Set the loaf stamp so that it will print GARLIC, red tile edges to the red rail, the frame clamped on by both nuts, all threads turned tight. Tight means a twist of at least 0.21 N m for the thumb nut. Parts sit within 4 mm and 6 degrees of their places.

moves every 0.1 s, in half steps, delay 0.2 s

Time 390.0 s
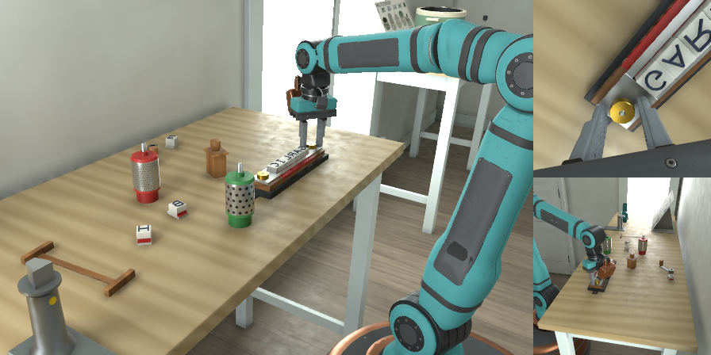C525 R533618559500600500415500447035

R501498499500358500500
R500498500500358500500
R502498499500360500500
R502498500500360500500
R502498498500368500500
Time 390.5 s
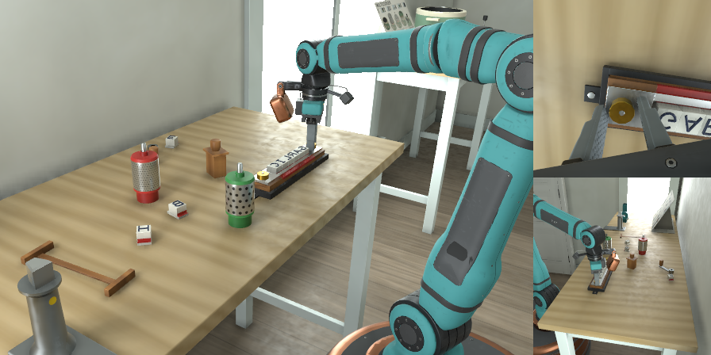C525 R533618559500600500501500400035

R500498498500404500500
hold
R501498498500482500500
hold
hold
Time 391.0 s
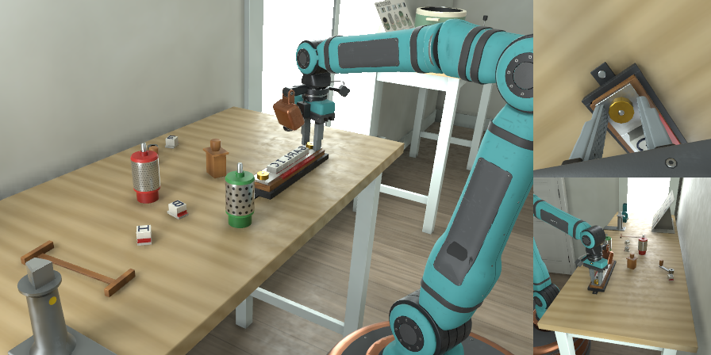C525 R533618559500600500559500419035

hold
R501498498500546500480
R501498498500590500500
R501498498500628500500
R501498498500638500500
R502498499500640500500
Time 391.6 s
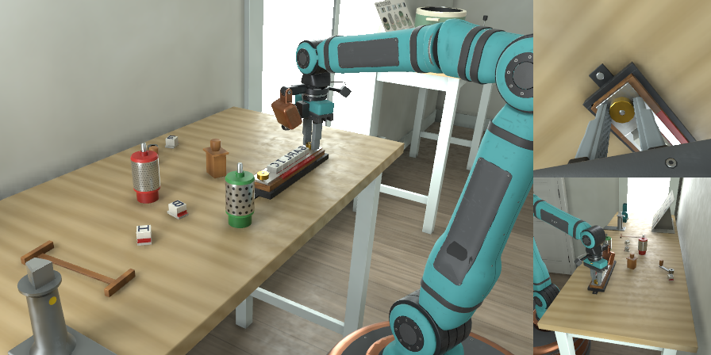C525 R533618559500600500534500406027

R502498498500642500500
R502498498500640500500
R501498497500640500500
R502498499500640500500
R503498497501640501500
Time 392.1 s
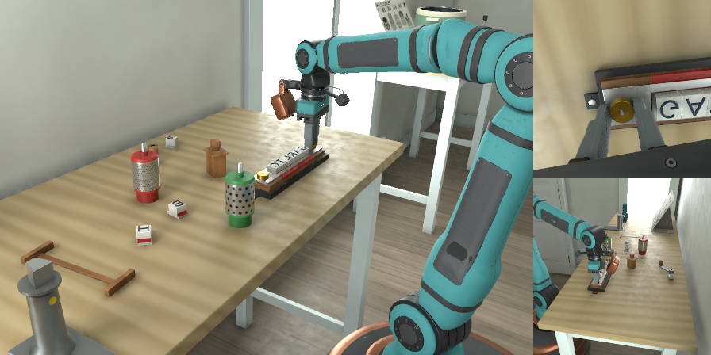C525 R533618559500600500438500422027

R501498498501640503500
R501498498499640502500
R502498498500640500500
R502498498500636500500
R502498498500614500500
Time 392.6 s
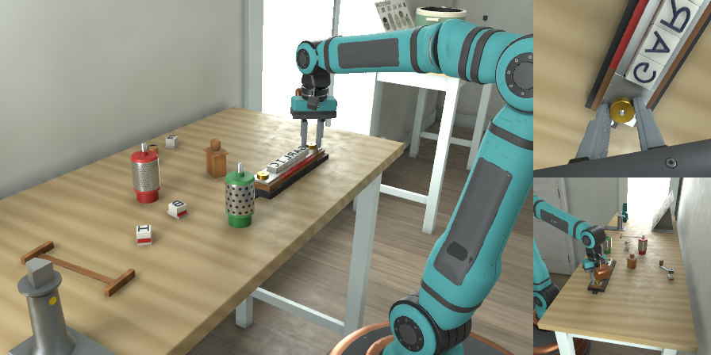C525 R533619559500600500401500511027

R501498497500588500500
R502498499500568500500
R502498499500560500500
R501498499500558500500
R503498497499556502500
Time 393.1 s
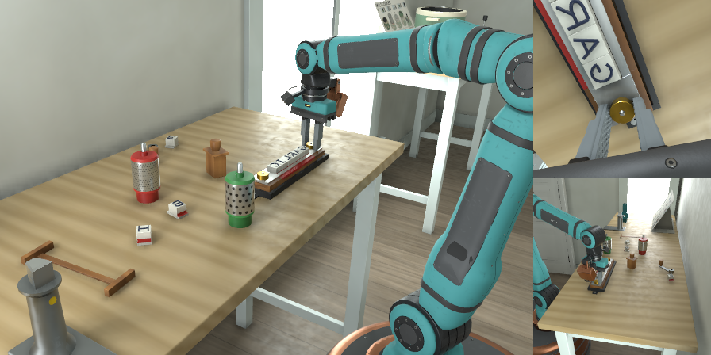C525 R533619559500600500433500574026

R502498497499558502500
R501498498500494500500
hold
hold
hold
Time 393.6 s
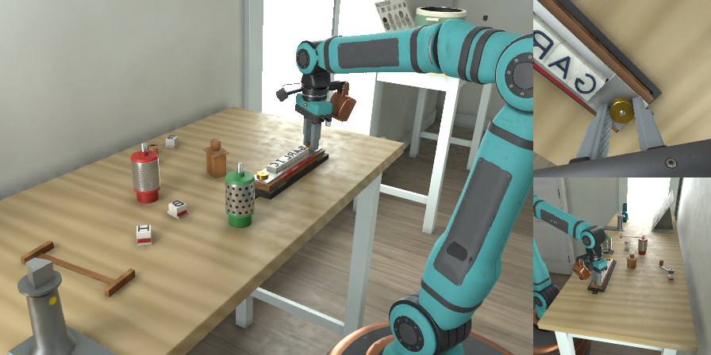C525 R533619559500600500454499589026

hold
R501498498500498500515
hold
hold
hold
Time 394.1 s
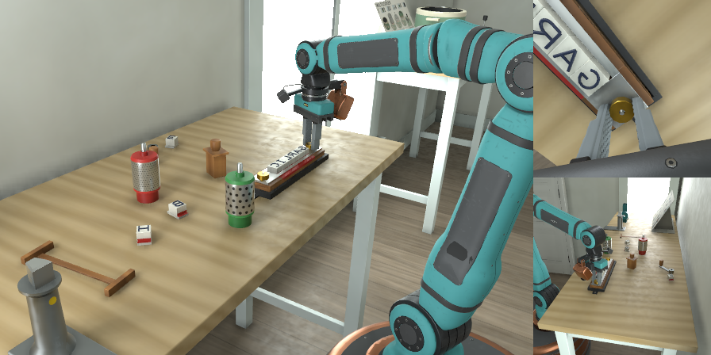C525 R533619559500600500448500586037

R501494498500498500500
R501474498503494502500
R501446498507488504500
R502414497516470508500
R504394493526452512500
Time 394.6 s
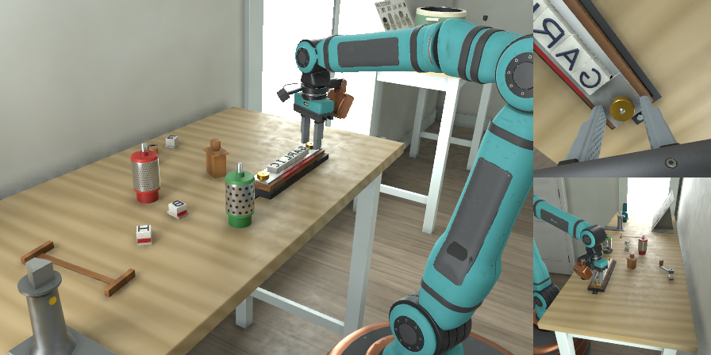C525 R533615559499600502445498584041

R509388487534438514500
R514394480538436514506
R519406476537440512500
R520420474535448508500
R520440472528462506500
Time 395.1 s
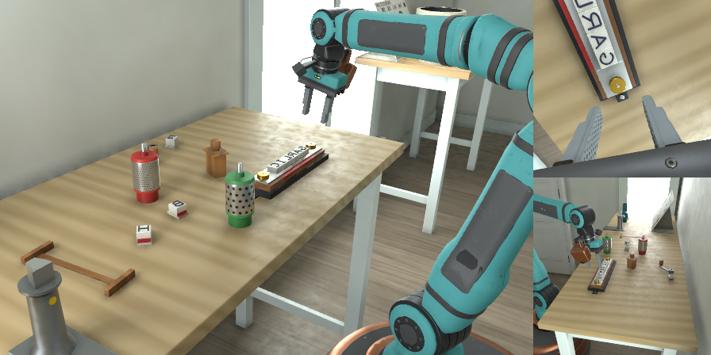C525 R534596557488597519421479558047

R520458473520474503500
R515476480512484501500
hold
R503494497
hold
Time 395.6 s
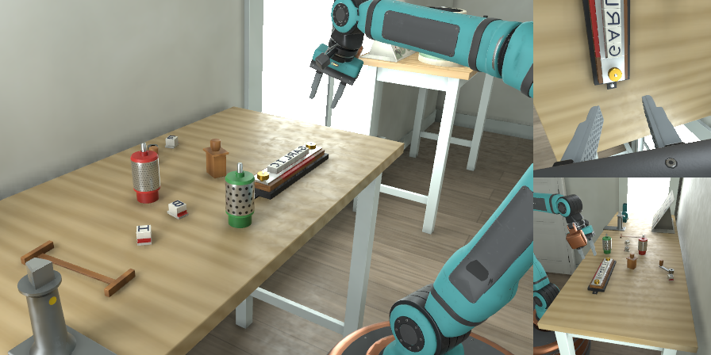C525 R538586552479593530411469532047

R500498500
hold
hold
hold
hold
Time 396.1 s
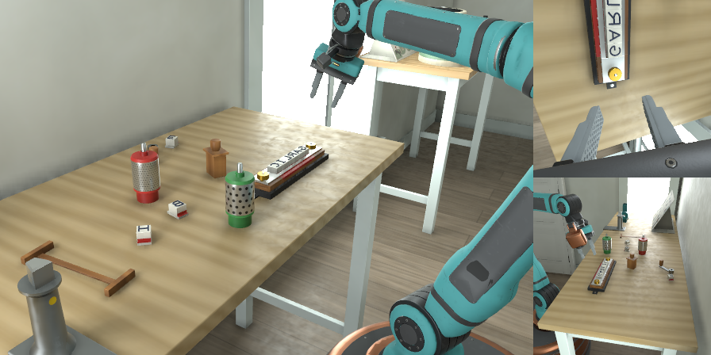C525 R538586552479593530411469532047

hold
hold
hold
hold
hold
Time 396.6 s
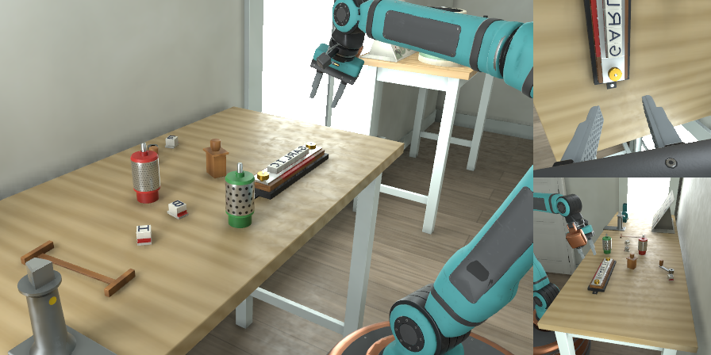C525 R538586552479593530411469532047

done
